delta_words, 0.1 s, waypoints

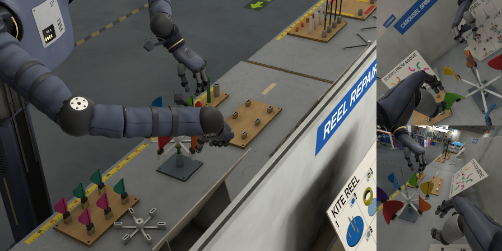R 3 929 1310, -34 90 27, 62 0 79, 33, tips 15 23 124, 24 70 125, 6 70 125, -10 40 66, -21 39 59. L -28 904 1576, 3 100 -3, -85 4 53, 24, tips 15 -27 124, 24 -67 125, 6 -67 125, -10 -40 66, -22 -39 59. Base. Camera 1139, -3 55 83, 100 5 0

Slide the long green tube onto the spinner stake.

R left 1 up 1 open 1t500500500i500500500m500500500r500499501l500500500 L right 12 up 3 away 76 cw 15 tipleft 1 open 1t500500500i500500500m500500500r500500500l500500500 B500500500
